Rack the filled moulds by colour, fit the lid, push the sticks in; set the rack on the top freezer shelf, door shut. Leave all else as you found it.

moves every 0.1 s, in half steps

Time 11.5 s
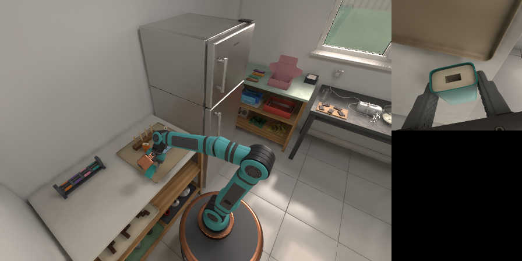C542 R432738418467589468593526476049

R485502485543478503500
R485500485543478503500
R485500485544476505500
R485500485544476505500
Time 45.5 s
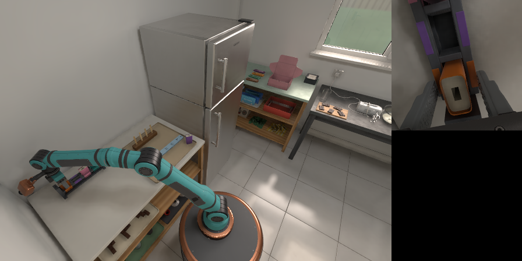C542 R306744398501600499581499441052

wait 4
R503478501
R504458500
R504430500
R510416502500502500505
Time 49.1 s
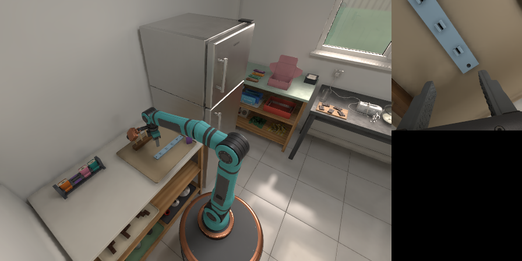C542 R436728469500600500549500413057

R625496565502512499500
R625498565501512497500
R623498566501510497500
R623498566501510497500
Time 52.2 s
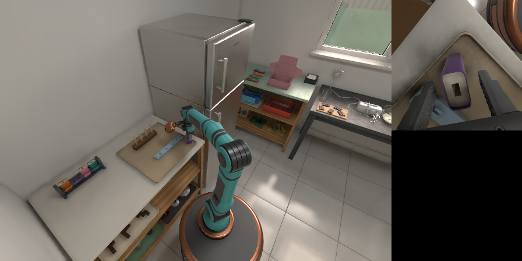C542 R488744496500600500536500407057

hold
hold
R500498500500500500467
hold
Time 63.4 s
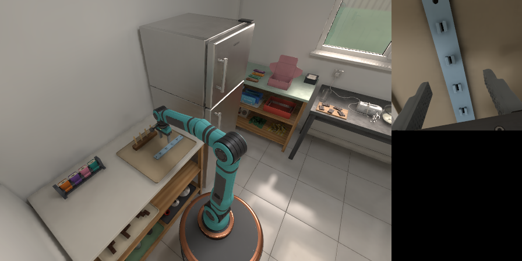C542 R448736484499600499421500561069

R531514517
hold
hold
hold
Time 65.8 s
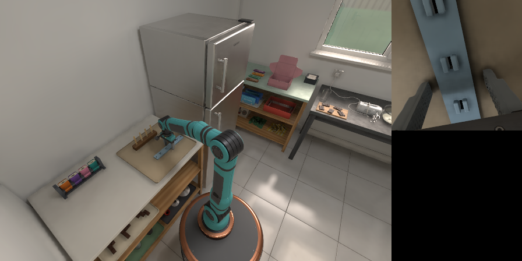C542 R451757485500600500421500562069

hold
R502498499
hold
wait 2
R502482499
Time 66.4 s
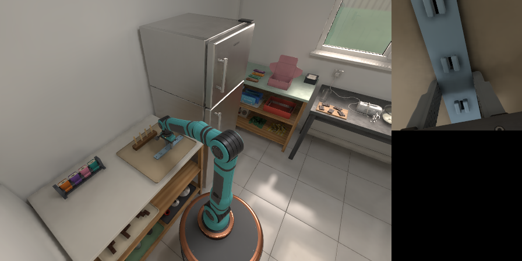C542 R451757485500600500421500562042

R498464496
R485438487
R466424473
R439432455
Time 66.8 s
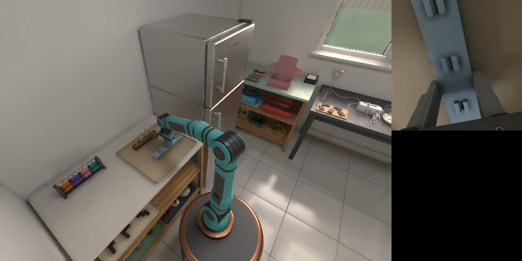C542 R449749484500600500421500562042

R415452437
R397472425500498500500
R393480420
R390480419
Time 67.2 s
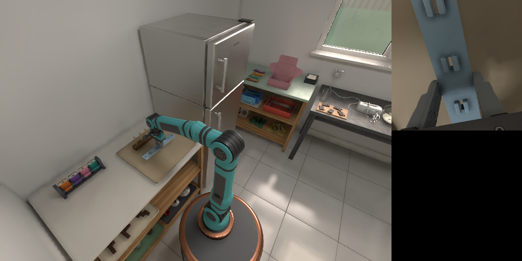C542 R434743473501600501421500561042

R392480418
R392480418
R392480418498498501500
R390482419
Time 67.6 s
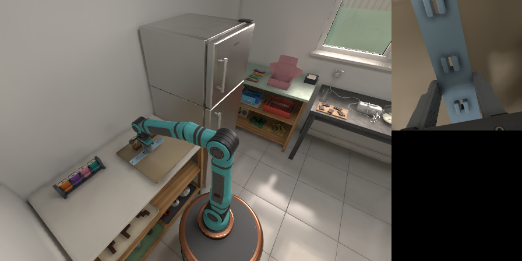C542 R416740460501600501421500561042

R390482419
R390482419499498503500
R392480418
R392480418
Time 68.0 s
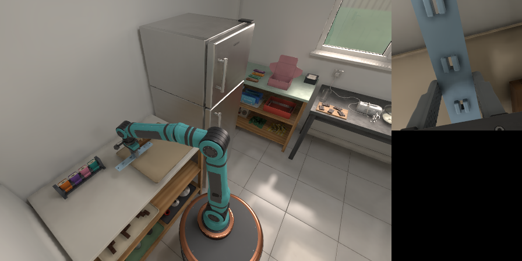C542 R398737446501600501420500560042

R393480420
R391480421
R391482421498498501500
R391480421
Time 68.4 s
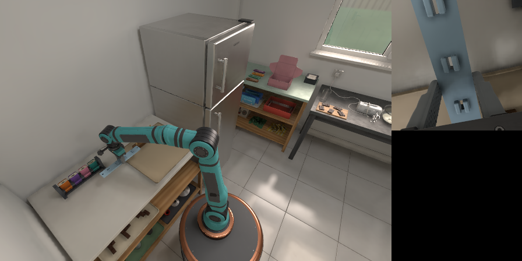C542 R380734433501600501420500560042

R393480420
R392480418
R395480420
R399482424
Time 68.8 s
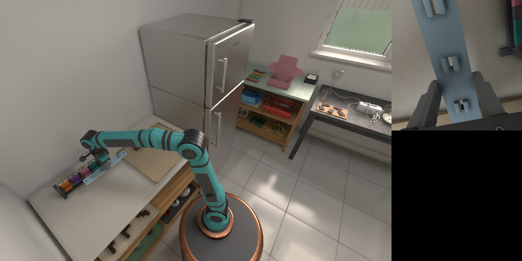C542 R362732420501600501420500559042

R409482433501498502500
R431486447
R453488462
R476492480498500501500
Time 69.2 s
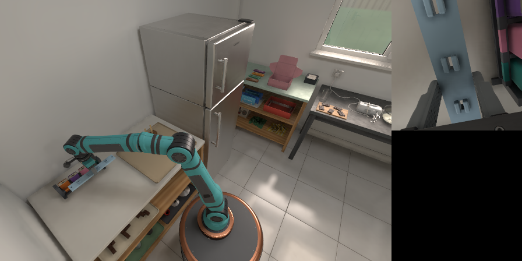C542 R348730410501600501419500559042

hold
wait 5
R504496500
hold
hold
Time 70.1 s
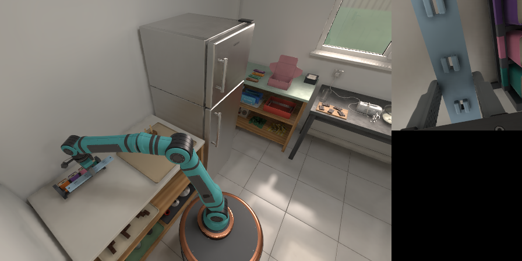C542 R347729409500600500419500559042

R489494505
R471494508
R438496518
R413496525
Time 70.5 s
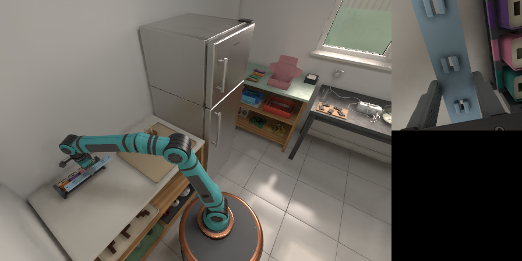C542 R343729410501600500419500559042

R394496531
R392498532501498502500
R407504528
R430512520
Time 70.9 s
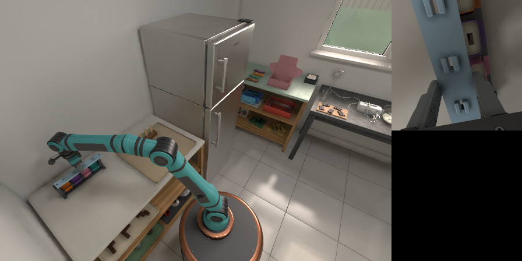C542 R325729415501600500419500558042

R459520511
R482526504
R496526502
R502522499
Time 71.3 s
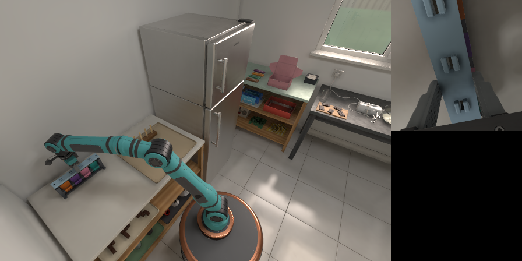C542 R320734417500600500419500558042

R502518499
R502514499
R503510501
hold
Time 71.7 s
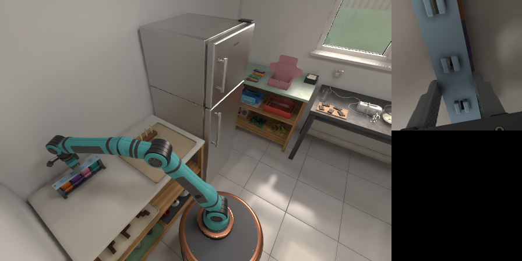C542 R320737417500600501419500558042

hold
R502502499500500500523
hold
hold
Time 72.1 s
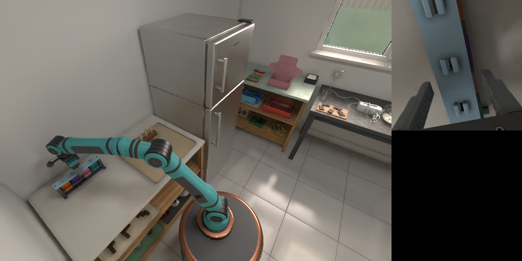C542 R319737417500600500419500558065

hold
R504492500
R504480500
R505460502500500500461
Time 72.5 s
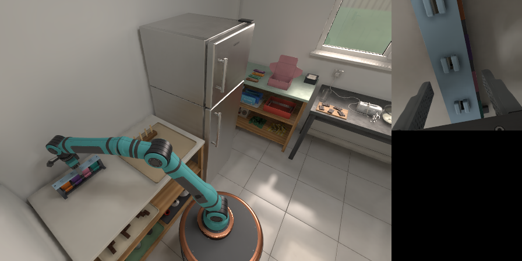C542 R320736417500600501419500558063

R513434510
R528420523
R554434548
R580458572502500499500
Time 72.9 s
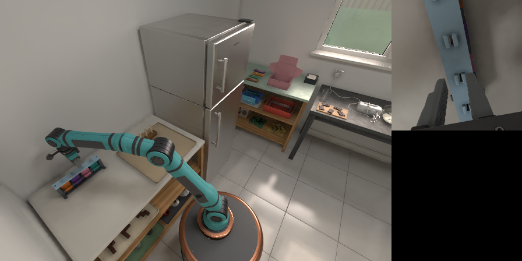C542 R325725422500600501419500558026

R598480588
R605490596
R607492595502500499500
R607492595503500497500
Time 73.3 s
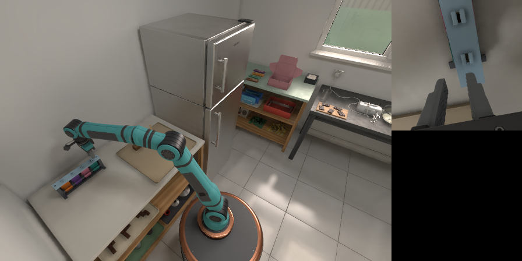C542 R341724437501600501419500558026

R605492596
R605492596
R605492596
R606492593502500499500
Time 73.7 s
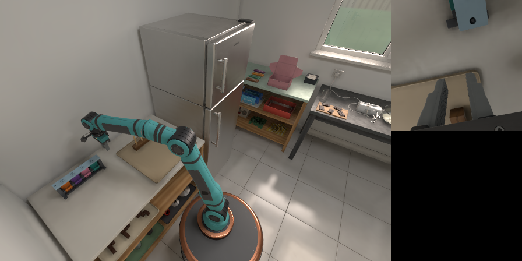C542 R358723453502600502419500558026

R606492593504500498500
R605492596
R605492596504502498500
R605492596
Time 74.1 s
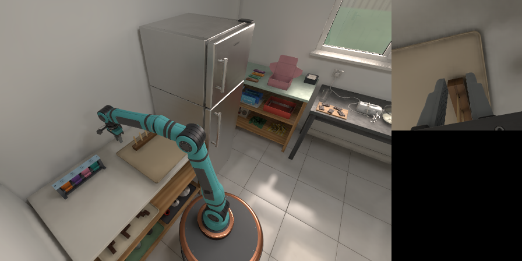C542 R375722469502600503419500559026

R600492589
R593492582503500497500
R571494563
R550494544
